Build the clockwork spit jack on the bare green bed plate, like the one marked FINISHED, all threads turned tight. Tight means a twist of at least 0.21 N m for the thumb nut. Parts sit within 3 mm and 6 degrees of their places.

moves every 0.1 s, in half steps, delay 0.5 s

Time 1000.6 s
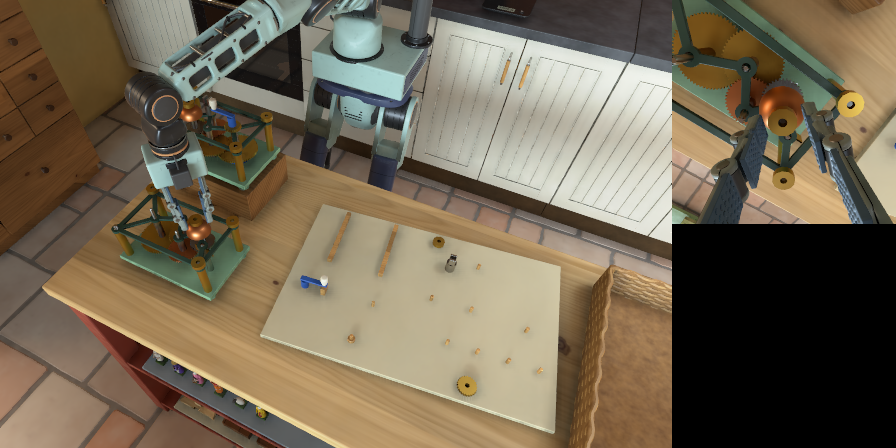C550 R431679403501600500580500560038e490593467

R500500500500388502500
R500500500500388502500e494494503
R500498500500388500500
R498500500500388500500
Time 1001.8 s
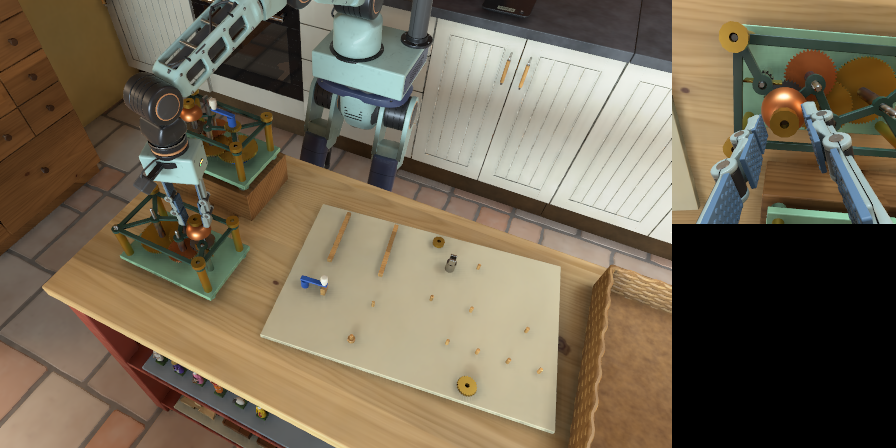C550 R431679403501600500400501500038e482589473

R500500500500390502500
R500500500500390500500
R500500500502388500500
R500500500502396500500e491502505
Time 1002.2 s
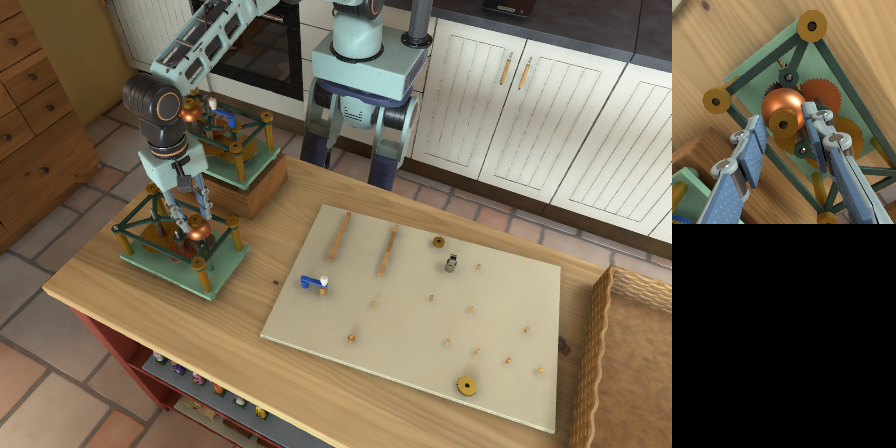C550 R431679403501600500434501424038e478589475

R500500500500436500500
R500500500500476500500
hold
hold
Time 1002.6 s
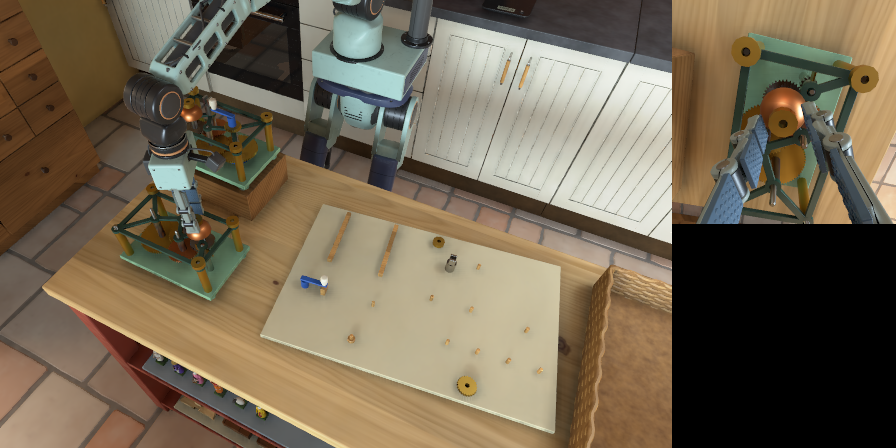C550 R431679403500600500525500403038e474589478

R500500500500504500477
R500500500498512500500
R500500500498550500500
R500500500500590498500
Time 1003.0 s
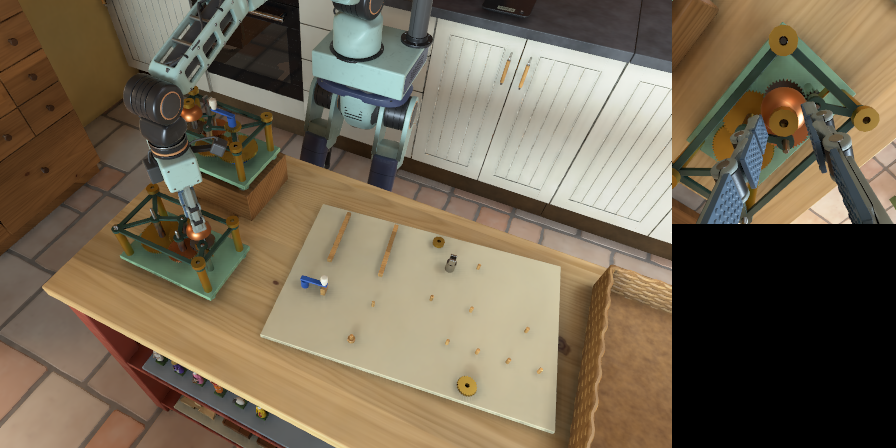C550 R431679403500600500552500414038e473589478

R502500500500606498500
R502500500500612500500
R502500498500614500500
R502500498500616500500
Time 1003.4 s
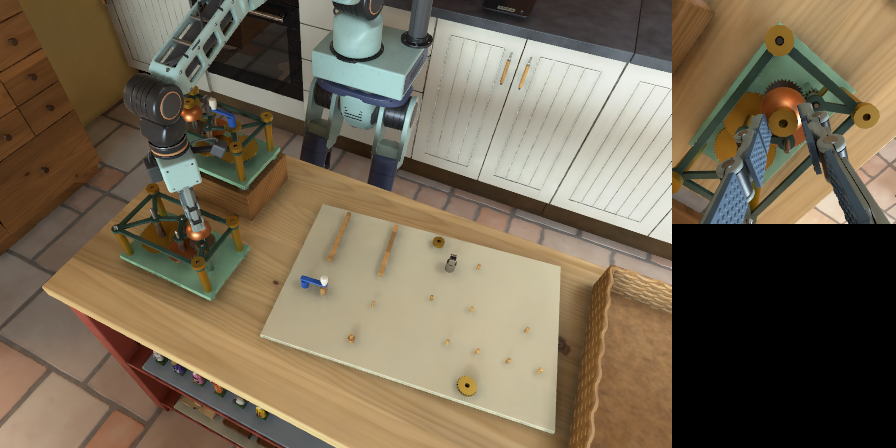C550 R431679403500600500543500410028e473588478

R502500498500616500500
R502500498500612500500
R502500498500614500500
R500500498500612500500e522506486
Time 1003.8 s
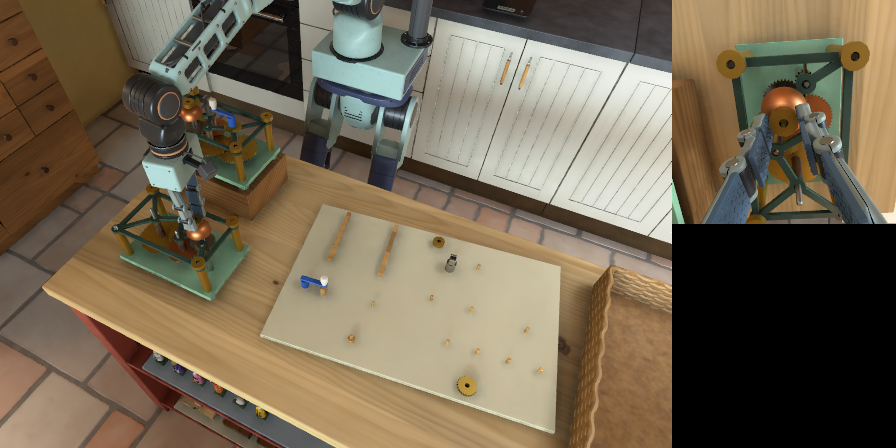C550 R431679403501600500464500407027e476588476

R500500496500614500500
R500500496500612500500
R500500496498614500500
R500500498498614500500
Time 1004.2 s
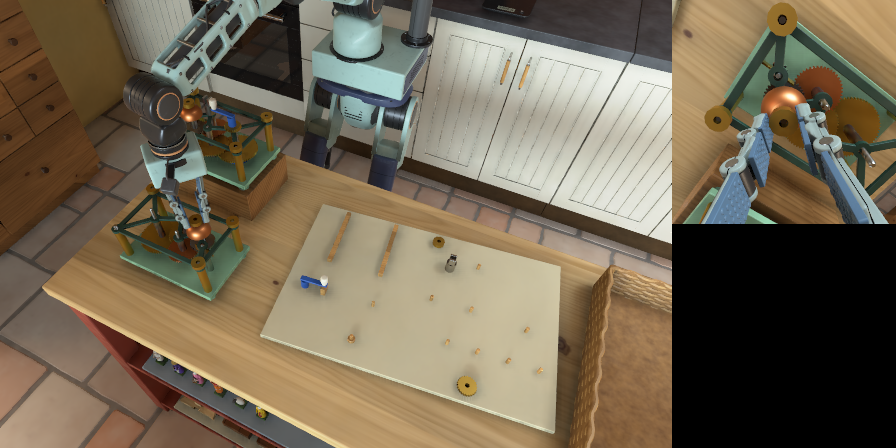C550 R431679403501600500402501478027e480589474

R500500498498614500500
R500500498498612500500
R500500498498616500500
R500500498500616500500
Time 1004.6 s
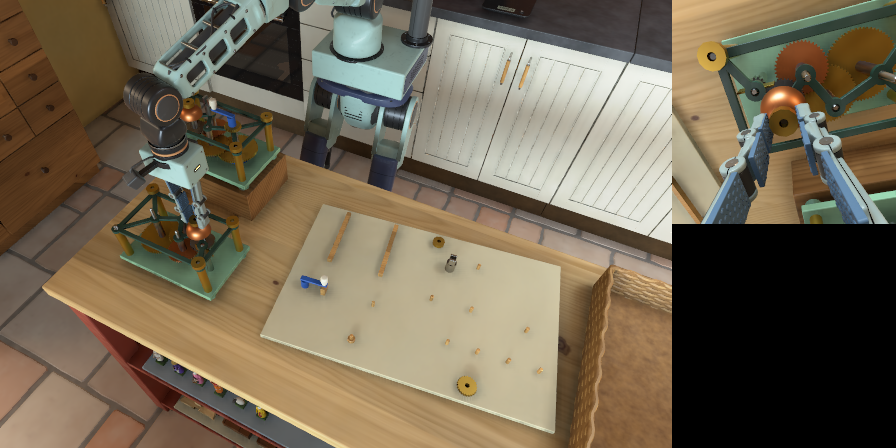C550 R431679403501600501414500551027e483590472

R500500498500612500500
R500500498500612500500
R500500500500616500500e519510490
R500500500500614500500
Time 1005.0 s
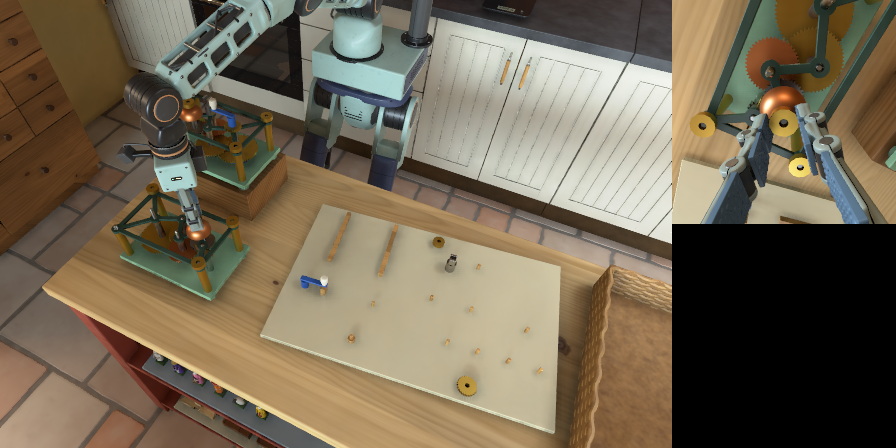C550 R431679403501600500496500600027e487591469

R500500500500614500500
R502500500500606500500
R502500500500564500500
R502500500500522500500
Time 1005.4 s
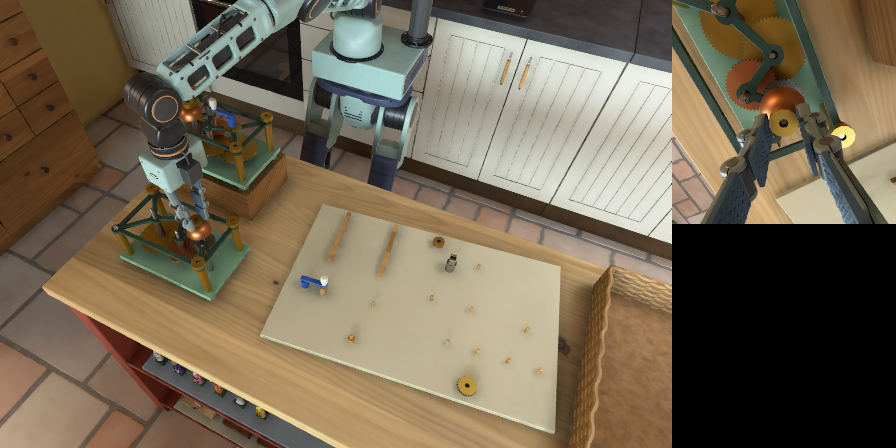C550 R431679403501600500566499575027e488593468

hold
hold
R502500500500492500511
R502500500500478500500
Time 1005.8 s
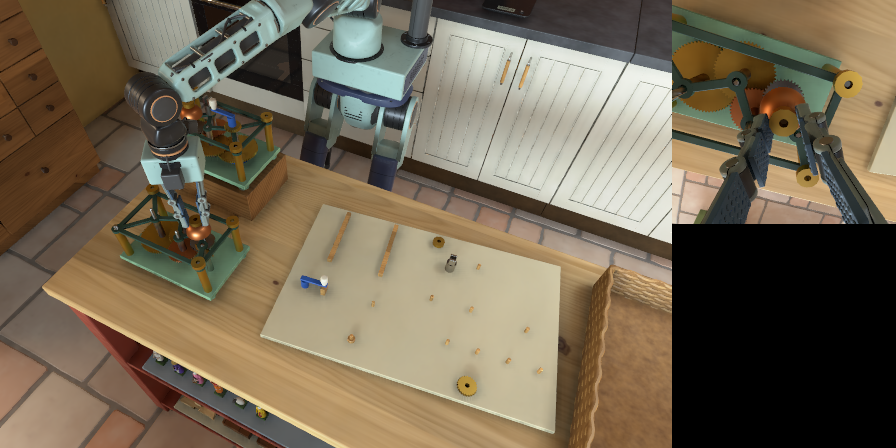C550 R431679403501600500600499503027e492595466

R502500500500440500500
R500500502502404500500
R498500500500390502500
R498500500500388500500
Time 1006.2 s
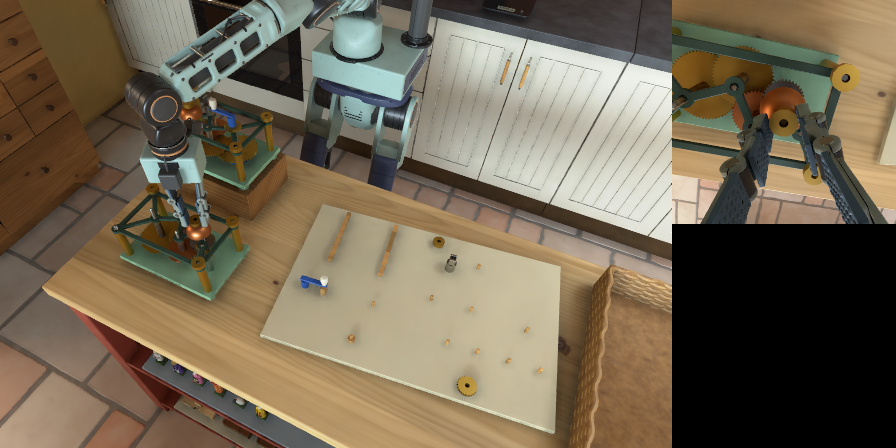C550 R431679403501600500600499503027e492595466

R500500502500386500500
R500500500500386500500e493494505
R500498500500386500500
R500500500500390500500
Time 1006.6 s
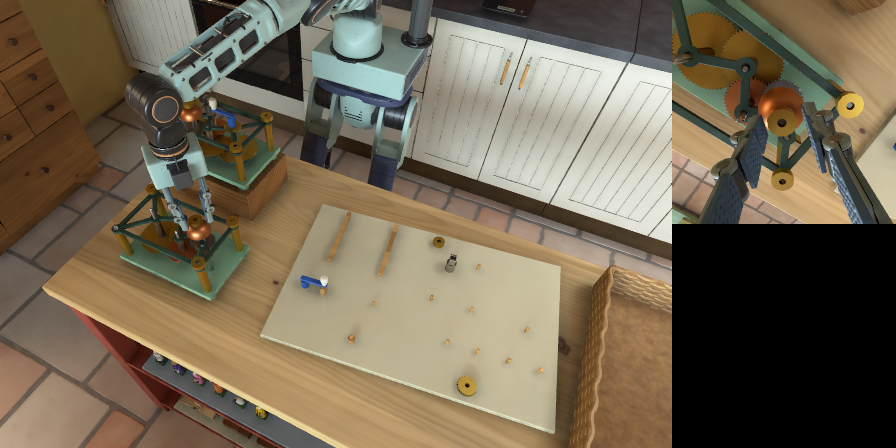C550 R431680403500600500580500560038e490593467

R498500500500390500500
R498500500500388500500
R500500500500388500500
R500500502500386500500
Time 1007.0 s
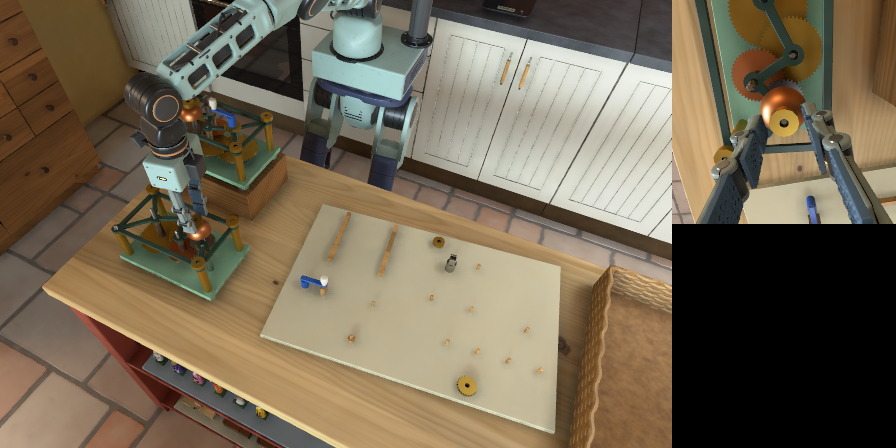C550 R431679403501600500515500599038e488592468

R500500500500390500500
R500500500500390500500
R500500500500388500500
R500500500500388502500
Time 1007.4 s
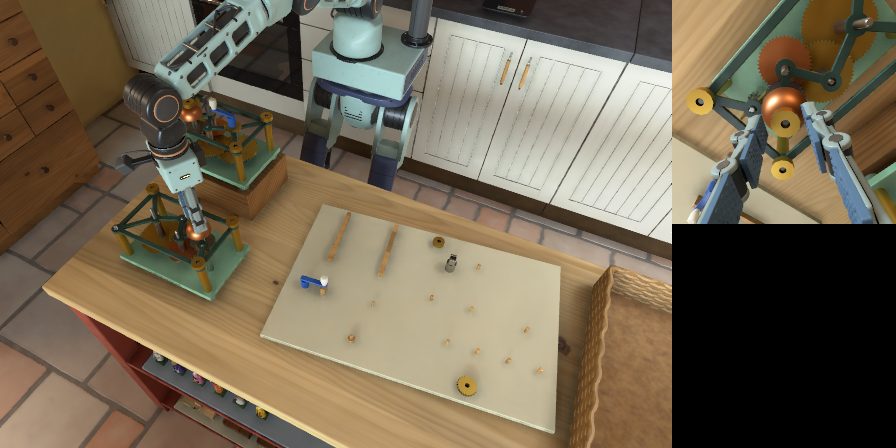C550 R431680403501600500427500569038e484590471

R500500500500388500500
R500500500500390500500
R498500500500386500500
R500500500500388500500e491500507
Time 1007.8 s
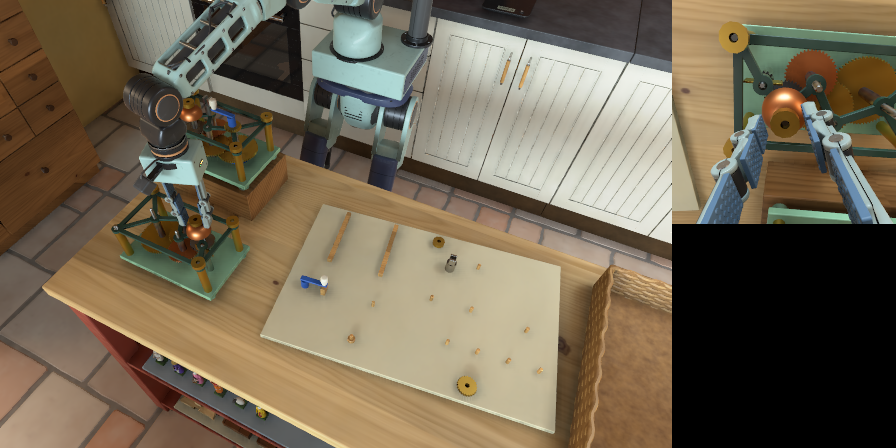C550 R431679403501600500400501491038e480589473

R500500502500388500500
R500500500500388500500
R500500500500388500500
R500500500500396500500
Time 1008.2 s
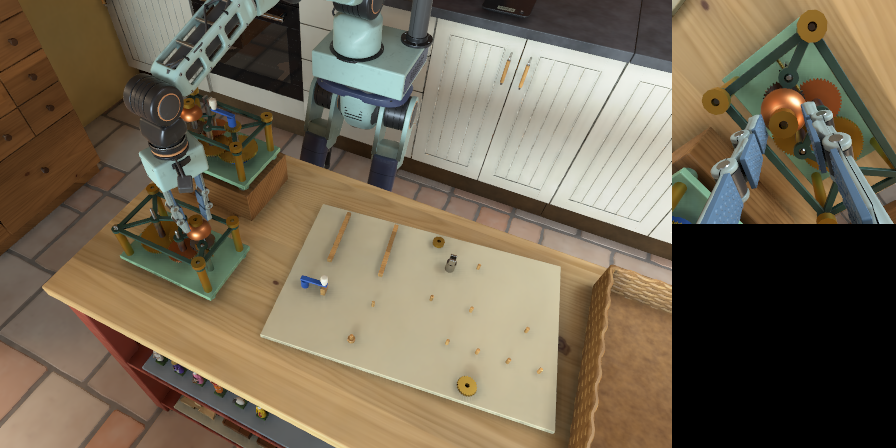C550 R431680403501600500434500425038e478589475

R500500500500436500500
hold
R500500500500498500500
R500500500
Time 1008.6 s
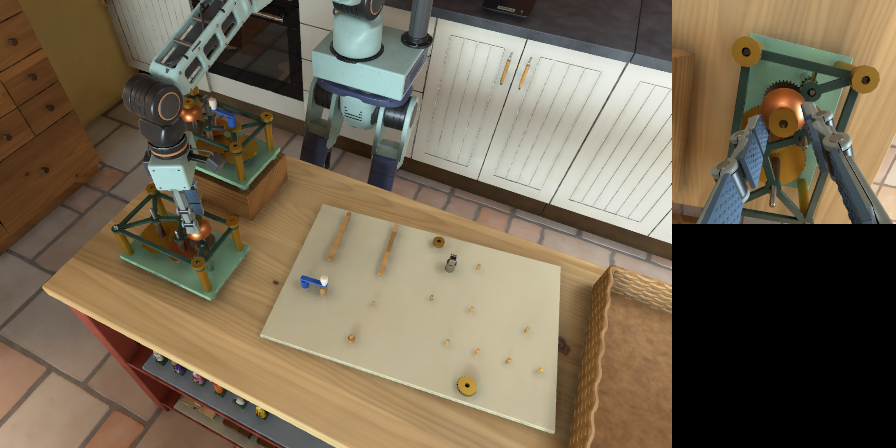C550 R431679403501600500525500403038e474589477

R500500500500500500477
R500500500500502500500
R500500500500512500500
R500500500500550500500
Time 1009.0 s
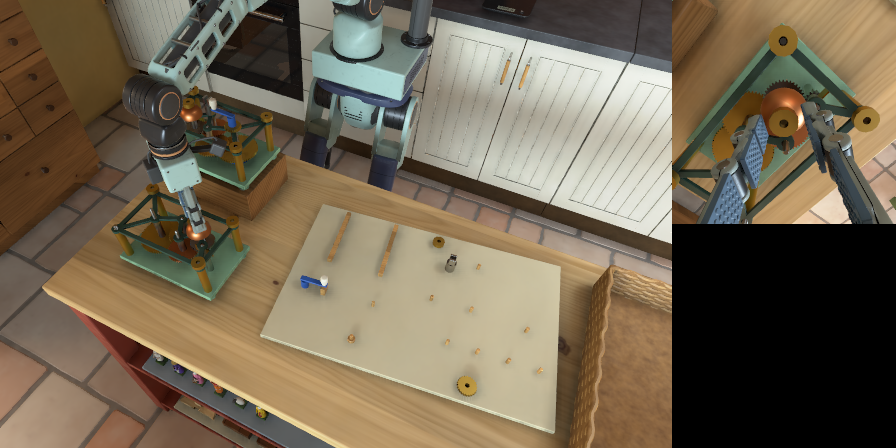C550 R431679403501600500551500414038e473589478

R500500500500588500500
R500500500500608500500
R500500500500612500500
R500500498500612500500
R502500498500614500500
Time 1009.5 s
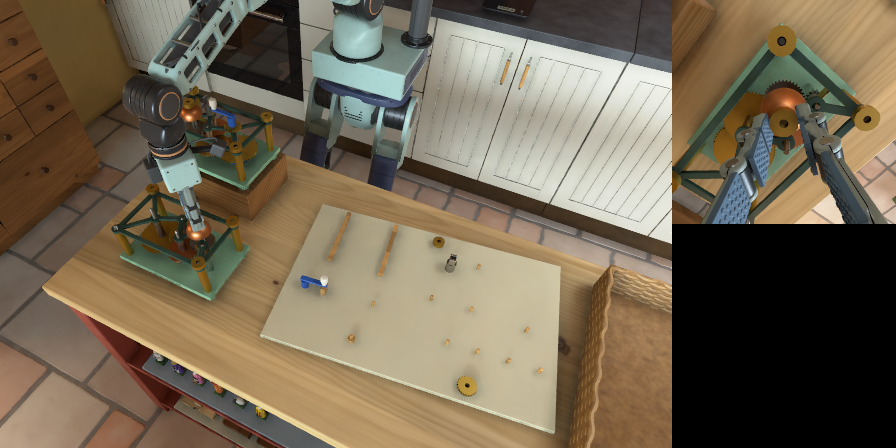C550 R431679403501600500543500410027e473589478

R502500498500614500500
R500500498500614500500
R500500498500612500500e524504486
R500500498500612500500
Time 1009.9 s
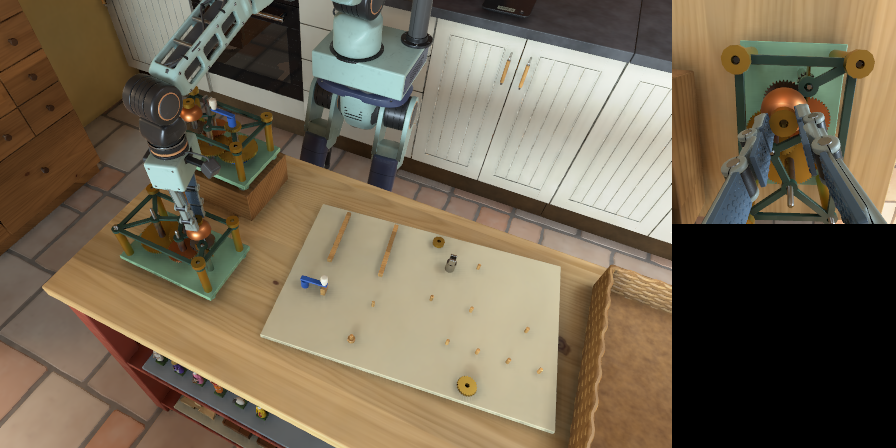C550 R431679403501600500474500403025e476589476

R500500498500614500500
R500500498500612500500
R500500498500614500500
R500500498500614500500
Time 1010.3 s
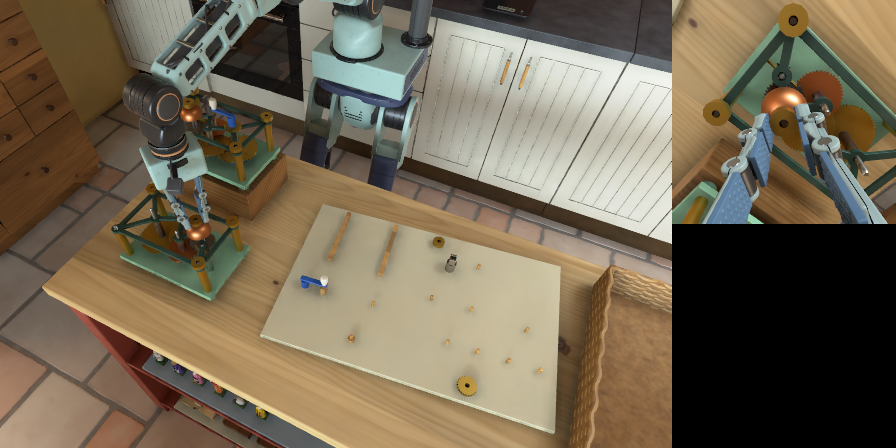C550 R431680403501600500409501458025e479589474

R500500498500616500500
R500500498500614500500
R500500498500614500500
R500500498500614500500
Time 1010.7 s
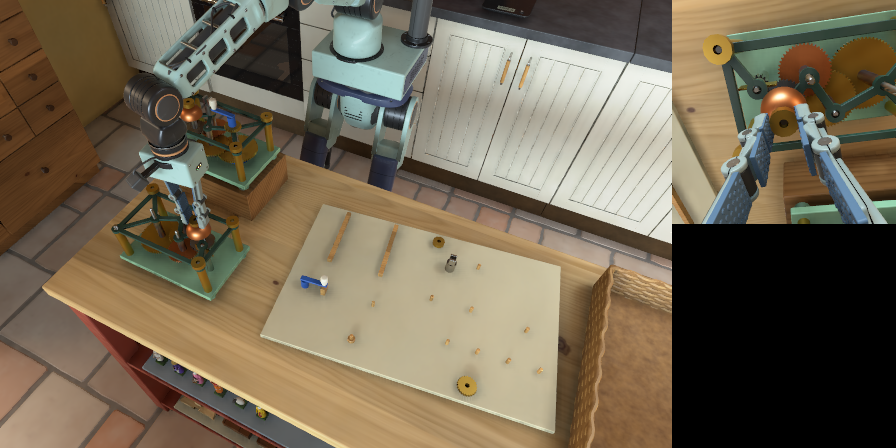C550 R431680403501600500414500551025e484590471

R500500498500612500500
R500500498500612500500
R500500498500614500500
R500500498500616500500e517512490
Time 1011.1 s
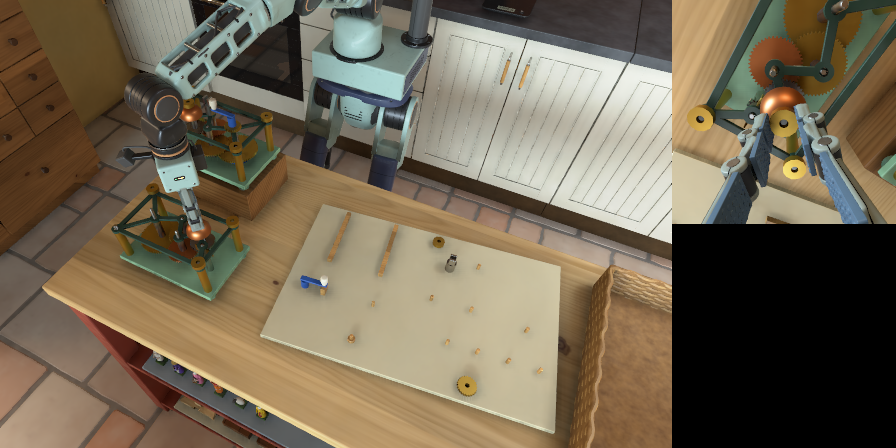C550 R431680403501600500474500597025e486591470

R502500498500612500500
R502500498500606500500
R502500500500566500500
R502500500500522500513
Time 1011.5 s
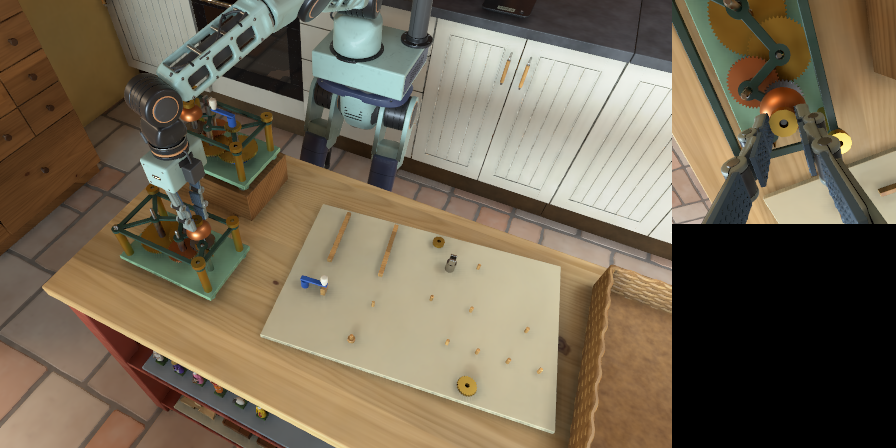C550 R431680403501600500557499582025e488593468

R502500500500498500500
R502500500500482500500
R500500502500450500500
R498500502500420500500
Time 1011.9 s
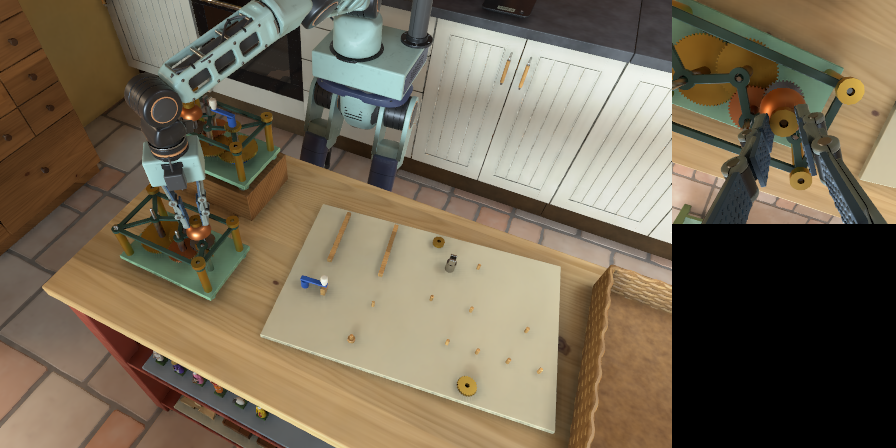C550 R431680403501600500600499507025e491595466

R498500500500406500500
R500500500500402500500
R500500500500404500500
R500500500500404500500
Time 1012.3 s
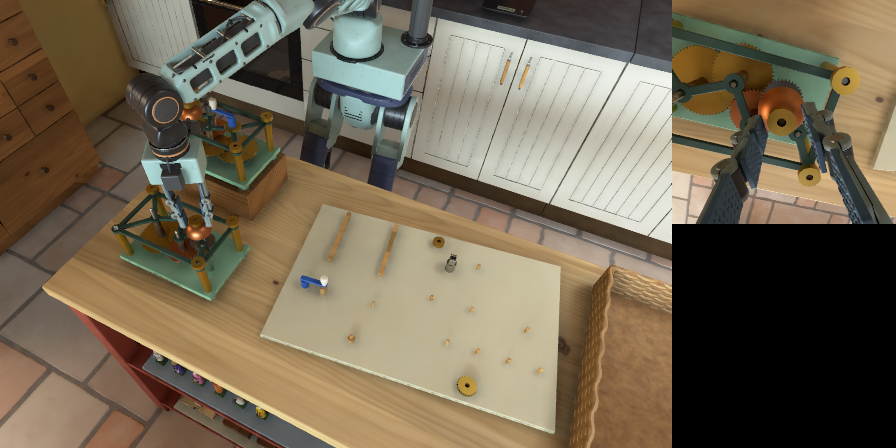C550 R432680403500600500599500515038e491594466

R500500500500400500500e493496505
R500500500500408500500
R500500500500444500500
R498498500500482500477
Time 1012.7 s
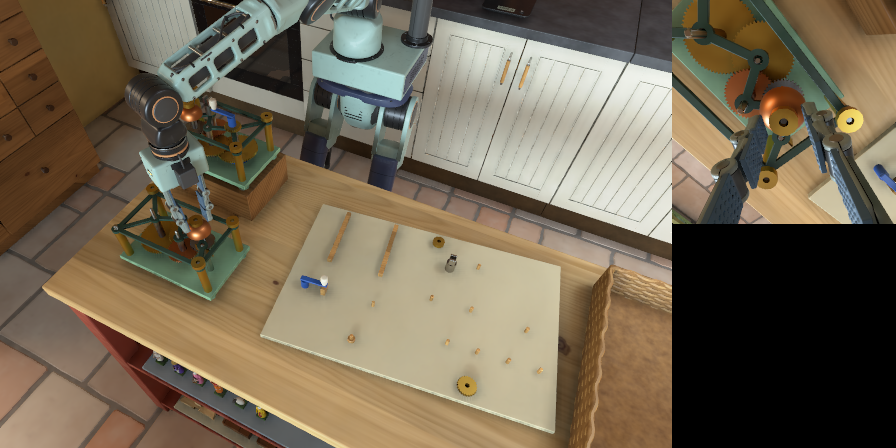C550 R431680403501600500565500576038e489593468

hold
R500502500500508500500
R500502500500530500500
R500502498500550500500
